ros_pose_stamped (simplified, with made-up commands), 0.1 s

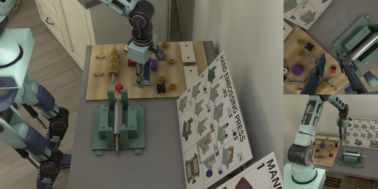R 567 -128 160, -1 0 -100, -51 -86 1, 34. Base. Camera 575 -965 1046, -1 65 -76, 100 -2 -3
pose: {position: {x: 0.5675, y: -0.1276, z: 0.1605}, orientation: {x: 0.965, y: -0.263, z: -0.003, w: 0.002}}
gripper: {position: 0.0336}
base: {forward: 0.0000, left: 0.0000, turn_left: 0.000}

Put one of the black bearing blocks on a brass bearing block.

pose: {position: {x: 0.5988, y: -0.0952, z: 0.1325}, orientation: {x: 0.991, y: -0.131, z: 0.000, w: -0.001}}
base: {forward: 0.0000, left: 0.0002, turn_left: 0.000}
